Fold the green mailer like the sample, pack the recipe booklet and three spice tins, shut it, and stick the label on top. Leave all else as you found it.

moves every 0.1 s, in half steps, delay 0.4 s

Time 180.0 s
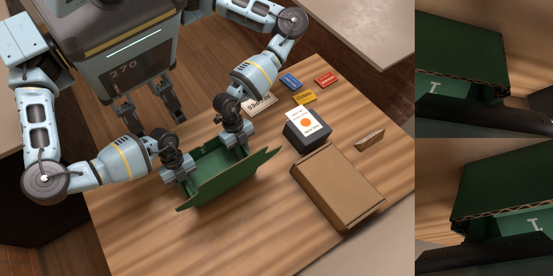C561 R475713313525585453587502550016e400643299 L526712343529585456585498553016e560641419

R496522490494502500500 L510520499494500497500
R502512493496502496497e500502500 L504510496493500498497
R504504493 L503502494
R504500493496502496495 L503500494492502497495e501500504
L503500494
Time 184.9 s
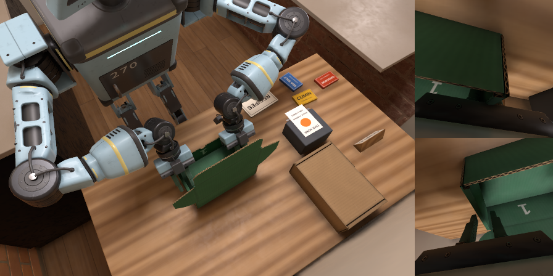C561 R475701314527584452587500549029e400636297 L526713342527585455586500552013e561641420

hold
R503494497 L506516500496498496509
R503476497 L506496500e500496500
R497454497501498501506 L504468502496500496507e506480503
R487438495504492504500 L501432504e510464510
R471434492510482507520 L497414511497502497500e514456517
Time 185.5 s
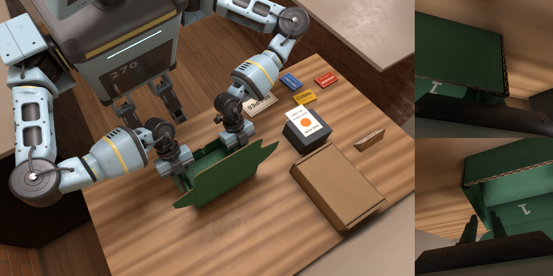C561 R475701314527584453587500549029e400636297 L526713343527585455585500552029e561641420

R448438480515470510500 L495418518501506499500e512452519
R436448472519464515517 L499442531507514499510
R438452465518466513500 L507468546511528498500
R451464456512478510504 L516492561516542496510
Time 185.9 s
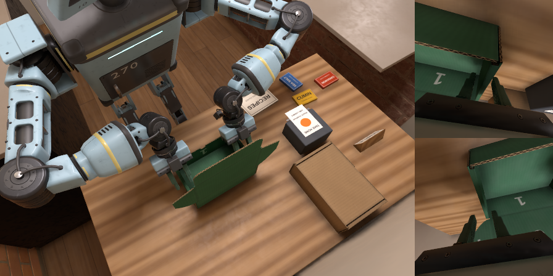C561 R473688313528586457583500555049e394627295 L526700344528584454586500552036e563634422

R472480438505494506500 L520502571521550496500
R491494423500510500500e476494503 L521502576523552495511
R502502414496520496500e490498501 L521502576523554495500
R503504418493522496500 L523504577523554495510
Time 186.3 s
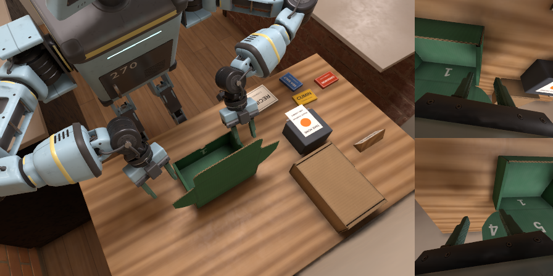C561 R460677305528592474569500573070e372619295 L527692354521587456594494533056e566626433

R504504436494520497500 L524504579523554495500e496484575
R504502461497512497500 L524502579523554495510
R502502482497506497500 L523502580523554495500
L523504580523554495510
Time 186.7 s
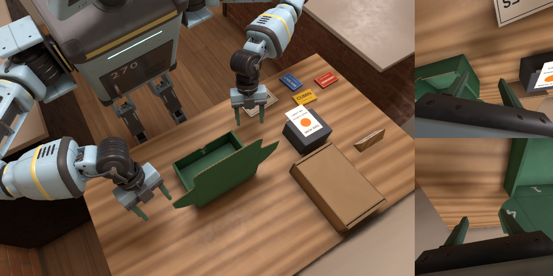C561 R459677286526591469578500563070e369619295 L532692373507594467598488487077e568622452

R499502501500500500500 L524502579523554495500
L526502577523554495510
L526502574523552495500
L522510564519544496503
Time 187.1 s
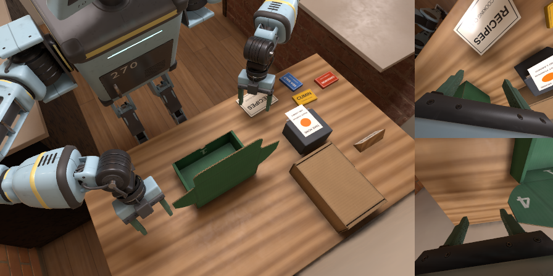C561 R460677282526591466580499560070e369620295 L537693388501598480587490452097e566621468

L515524546513530496500
L509538527509518497500
L504544510
L500536503
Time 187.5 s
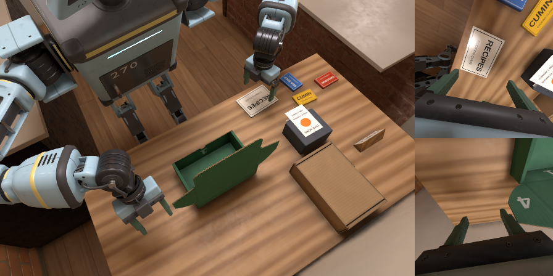C561 R460677283526591466580499560070e369620295 L542693404499600496563498422110e563623479

L500518500
hold
hold
hold
